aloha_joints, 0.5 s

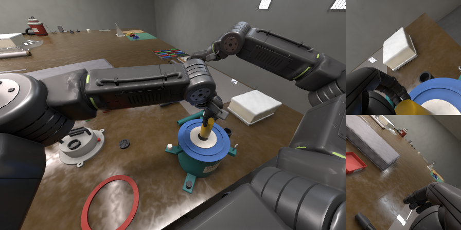R joints 139 74 -120 105 89 -54 21, 546 -346 353, 25 6 -97, 94 20 26, 81, tips 13 -10 103, 18 89 104, 3 90 105, -11 90 102, -24 88 86. L joints 109 -13 -86 89 88 -58 33, 323 -278 276, 1 0 -100, -25 97 0, 31, tips 13 -17 104, 19 -60 105, 5 -62 105, -9 -36 47, -18 -35 43. Torso joints 753. Base. Head -26 43. Camera 128 -40 568, 66 -32 -68, -44 -90 0
[1.894, -0.233, -1.506, 1.558, 1.540, -1.004, 0.579, 0.39, 0.013, -0.017, 0.104, 0.019, -0.060, 0.105, 0.005, -0.062, 0.105, -0.009, -0.036, 0.047, -0.018, -0.035, 0.043, 2.428, 1.297, -2.099, 1.837, 1.560, -0.943, 0.369, 1.00, 0.013, -0.010, 0.103, 0.018, 0.089, 0.104, 0.003, 0.090, 0.105, -0.011, 0.090, 0.102, -0.024, 0.088, 0.086, 0.753, 0.000, 0.000, 0.000, -0.455, 0.750]

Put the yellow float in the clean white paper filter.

[1.860, -0.239, -1.559, 1.581, 1.483, -0.976, 0.622, 0.21, 0.015, -0.039, 0.098, 0.018, -0.047, 0.102, 0.005, -0.051, 0.102, -0.009, -0.036, 0.047, -0.018, -0.035, 0.043, 2.428, 1.297, -2.099, 1.837, 1.560, -0.942, 0.369, 1.00, 0.013, -0.010, 0.103, 0.018, 0.089, 0.104, 0.003, 0.089, 0.105, -0.011, 0.090, 0.102, -0.024, 0.088, 0.086, 0.752, 0.000, 0.000, 0.000, -0.454, 0.750]
